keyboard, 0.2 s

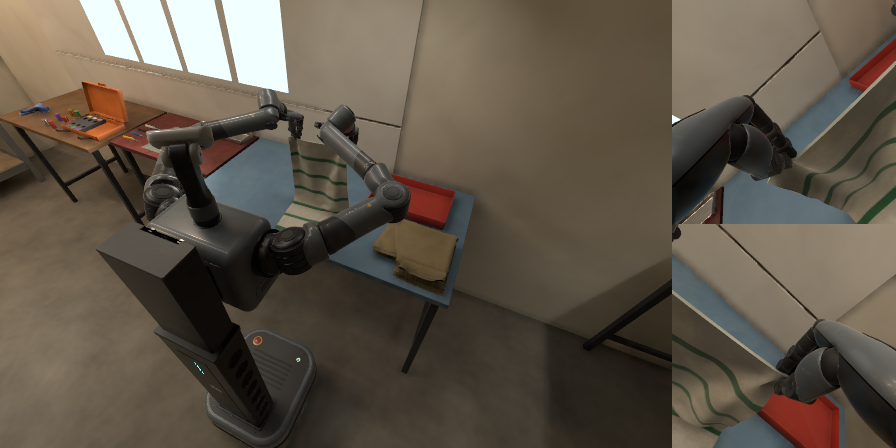R 45 621 1058, 3 99 10, 30 -10 95, 0, tips 13 37 124, 24 51 125, 6 51 126, -13 47 121. L -154 620 1156, 6 99 9, -55 11 -83, 0, tips 12 -39 123, 23 -45 123, 6 -51 127, -13 -48 121. Base. Camera 965, 1 70 71, 100 -1 0

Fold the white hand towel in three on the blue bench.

R> d4 f6 w6 q1 L> d2 f6 w3
